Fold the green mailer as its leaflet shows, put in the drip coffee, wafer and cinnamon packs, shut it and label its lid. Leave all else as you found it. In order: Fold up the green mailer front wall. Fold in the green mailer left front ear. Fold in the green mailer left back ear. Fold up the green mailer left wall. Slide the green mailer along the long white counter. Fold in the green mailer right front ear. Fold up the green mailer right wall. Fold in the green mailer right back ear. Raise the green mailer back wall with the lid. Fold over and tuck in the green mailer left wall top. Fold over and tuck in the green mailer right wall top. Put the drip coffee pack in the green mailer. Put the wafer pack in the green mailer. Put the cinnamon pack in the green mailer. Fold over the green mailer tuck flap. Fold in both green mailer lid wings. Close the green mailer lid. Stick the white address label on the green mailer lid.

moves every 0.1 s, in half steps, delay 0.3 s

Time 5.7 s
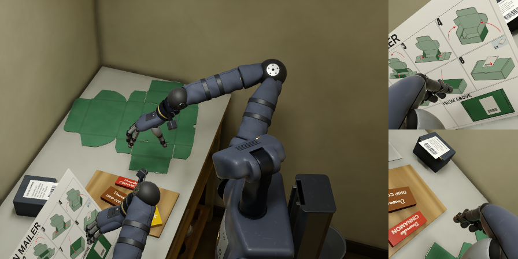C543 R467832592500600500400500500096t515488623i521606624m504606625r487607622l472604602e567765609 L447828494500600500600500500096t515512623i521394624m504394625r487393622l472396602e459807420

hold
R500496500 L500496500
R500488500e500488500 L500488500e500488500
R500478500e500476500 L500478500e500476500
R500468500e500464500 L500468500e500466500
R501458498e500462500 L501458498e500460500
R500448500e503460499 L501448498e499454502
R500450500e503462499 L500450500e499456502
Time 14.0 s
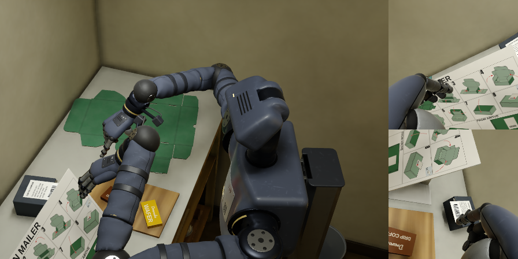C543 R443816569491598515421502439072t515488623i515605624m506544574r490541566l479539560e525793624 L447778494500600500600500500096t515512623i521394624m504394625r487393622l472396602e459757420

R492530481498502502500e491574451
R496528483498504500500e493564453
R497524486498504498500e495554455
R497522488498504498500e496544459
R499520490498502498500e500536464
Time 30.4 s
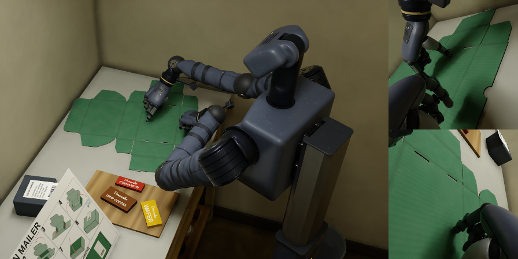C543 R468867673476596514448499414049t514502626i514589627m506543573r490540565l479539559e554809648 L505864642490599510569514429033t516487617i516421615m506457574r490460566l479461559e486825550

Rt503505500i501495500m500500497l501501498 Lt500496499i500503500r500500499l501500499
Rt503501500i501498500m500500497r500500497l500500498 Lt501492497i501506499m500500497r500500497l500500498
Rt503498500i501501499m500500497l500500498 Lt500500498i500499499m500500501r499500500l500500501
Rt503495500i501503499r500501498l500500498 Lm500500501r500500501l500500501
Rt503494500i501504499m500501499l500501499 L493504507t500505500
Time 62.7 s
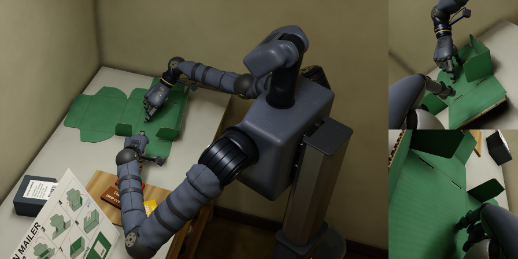C543 R468867673476596514448499414062t511493624i512597625m506544573r490540565l478539558e554810648 L462852600504593538489538408089t515503625i523400626m506398626r490460565l479461559e469822483

L498508508t500498499i500503499m500505500
L498508508t500498500i500503500m500501500
L498508508t500490501i500505501m500505500r500500499l500500499
L496508508t500496500i500504500r500499500l501500500
L496508508t500494500i500504500r500500499
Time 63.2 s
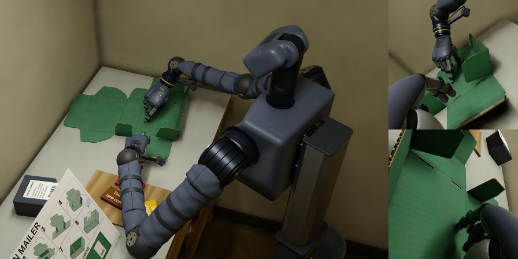C543 R468867673476596514448499414062t511493624i512597625m506544573r490540565l478539558e554810648 L462853601504593538489538408080t515501624i524405625m506405625r490460566l479461560e470823484

L498508508499498498500t500482499i499510500m500509500r500500498l500500498
L498508508t500497500i500505500m500505501r500500501l500500501
L498508508t500501500i500504500m500504501r500500501l500500501
L498508508t500498500i500502500m500503500r500500501l500500501
L498508508t500500499i500503500
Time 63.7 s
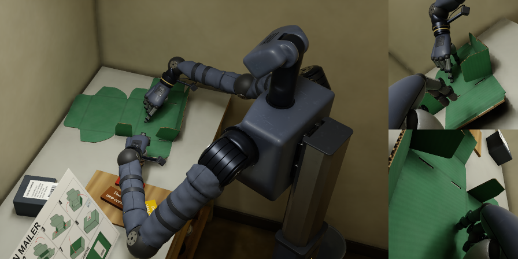C543 R468867673476596514448499414062t511493624i512597625m506544573r490540565l478539558e554810648 L463854602504593537489538408057t515486625i523414626m506413625r490460565l479461558e470824485

L498508508t500495499m500503499
L497506507t501484497i500510499m500510498r500500497l500500498
L496506508t500497500i500505500m500505500r499500500l501500500
L497508509i501500500m500500501r500500501
L498508508t500498501i500502500m500501501r500500501l501500500
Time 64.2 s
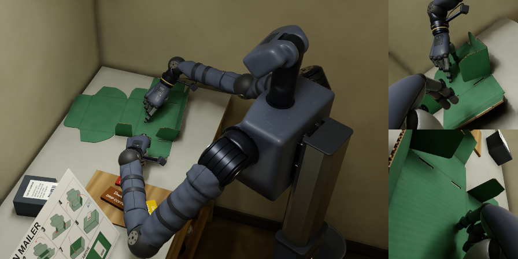C543 R468867673476596514448499414062t511493624i512597625m506544573r490540565l478539558e554810648 L463856603504593537490538408047t516482624i523420625m506420625r490460565l478461559e471825486

L497508507t500500501i500504500m500503500r500500501l500500501
L497508507t500495499m500504499r500500499l500500499
L498508508t501483496i499510498m500510497r500500498l500500498
L498508508t499497500i500505500m500504500r500500501l500500501
L497508509t499501501i501503500m500503501r500500501l500500501
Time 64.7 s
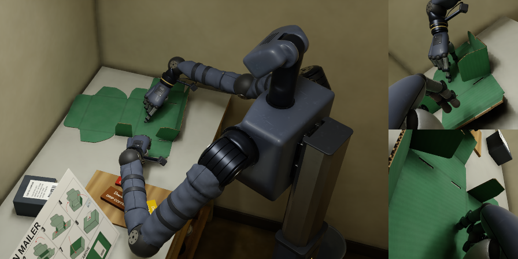C543 R468867673476596514448499414062t511493624i512597625m506544573r490540565l478539558e554810648 L463857604504593537490538408039t516479624i523425625m506424625r490460566l479461560e471825487

L497508509t499503502i501502501m500502502
Lm500504501
L497508507t500497500i500504500m500505500
L497508507t500497499i500502499m500502499
L497508507500498500500t501488497i499506499m500505498r500500498l500500498
